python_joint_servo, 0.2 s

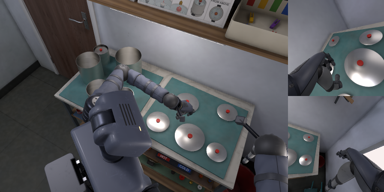R joints -12 137 33 114 110 -57 50, 487 -235 436, 0 0 -100, 100 0 0, 96, tips 15 -12 123, 21 106 124, 4 106 125, -13 107 122, -28 104 102. L joints 65 46 -79 119 39 -75 65, 511 129 122, 0 0 -100, -98 18 0, 18, tips 17 -24 106, 17 -70 108, 7 -44 74, -10 -41 66, -21 -39 60. Torso joints 730. Base. Camera 8 -252 1113, 31 51 -80, 86 -51 1
right.servo_j([-0.203, 2.400, 0.579, 1.987, 1.924, -0.991, 0.876])
right.gripper.move(0.096)
right.move_thumb(0.015, -0.012, 0.123)
right.move_index(0.021, 0.106, 0.124)
right.move_middle(0.004, 0.106, 0.125)
right.move_ring(-0.013, 0.107, 0.122)
right.move_little(-0.028, 0.104, 0.102)
left.servo_j([1.140, 0.805, -1.378, 2.082, 0.675, -1.308, 1.131])
left.gripper.move(0.018)
left.move_thumb(0.017, -0.024, 0.106)
left.move_index(0.017, -0.070, 0.108)
left.move_middle(0.007, -0.044, 0.074)
left.move_ring(-0.010, -0.041, 0.066)
left.move_little(-0.021, -0.039, 0.060)
torso.move(0.730)
base.move(0.000, 0.000, 0.000)

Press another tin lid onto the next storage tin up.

left.servo_j([1.129, 0.668, -1.398, 1.971, 0.656, -1.257, 1.059])
left.move_thumb(0.017, -0.024, 0.107)
left.move_middle(0.007, -0.043, 0.074)
